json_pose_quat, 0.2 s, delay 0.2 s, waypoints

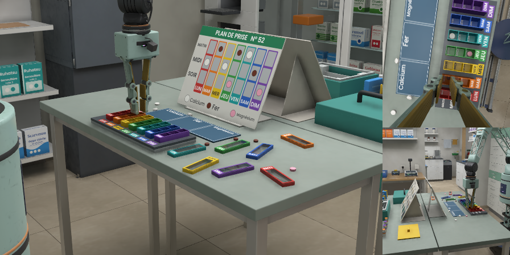R 709 404 62, 0 0 -100, -100 0 0, 23. Base. Camera -242 -1112 546, 58 76 -30, 79 -61 -1
{"arm": {"position": [0.709, 0.404, 0.062], "rotation": [0.000, -0.707, 0.707, 0.000], "gripper": 0.023}, "base": [0.000, 0.000, 0.000]}

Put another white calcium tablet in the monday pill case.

{"arm": {"position": [0.763, 0.451, 0.079], "rotation": [0.002, -0.707, 0.707, 0.001], "gripper": 0.030}, "base": [0.000, -0.001, 0.000]}
